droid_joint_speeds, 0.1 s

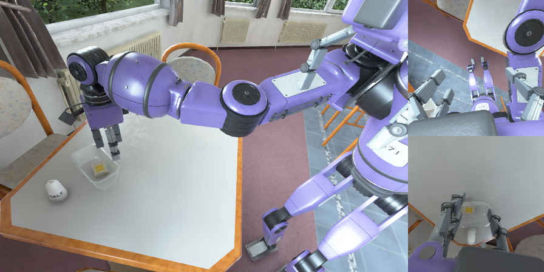R joints 110 16 90 53 -72 -96 128, 728 -384 900, -1 1 -100, -13 99 1, 62. L joints 129 45 -47 109 -63 115 -78, 412 -31 1210, 0 0 -100, 0 -100 0, 128. Torso joints 396. Camera 717 93 1347, -41 -64 -65, -89 44 13

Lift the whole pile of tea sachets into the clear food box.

[0.00, -0.57, -0.08, 1.26, -0.07, -0.27, -0.65, 0.22, 0.01, -0.03, -0.02, -0.03, -0.02, 0.00, -0.01, 0.00, -0.001]
